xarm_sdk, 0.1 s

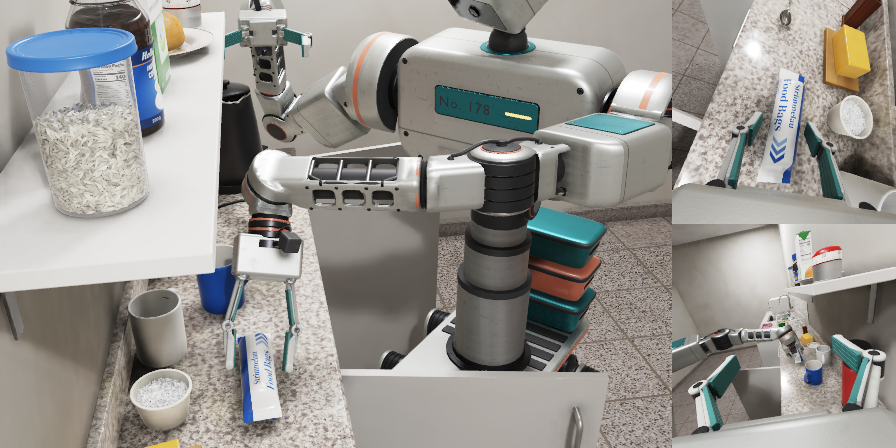R 341 -356 359, 73 68 -7, 68 -73 2, 144. L 725 -41 39, 51 29 -81, 72 -66 22, 72. Camera 1307 580 711, -69 -55 -47, -61 79 -3
right.set_servo_cartesian([340.8, -355.7, 358.6, 161.0, -85.7, 61.8])
right.set_gripper_position(849)
left.set_servo_cartesian([724.9, -40.9, 39.0, 164.7, -33.0, 55.7])
left.set_gripper_position(428)

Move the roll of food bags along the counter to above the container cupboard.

right.set_servo_cartesian([340.7, -355.8, 358.7, 160.8, -85.8, 62.0])
right.set_gripper_position(850)
left.set_servo_cartesian([724.9, -41.0, 36.0, 164.5, -33.0, 55.7])
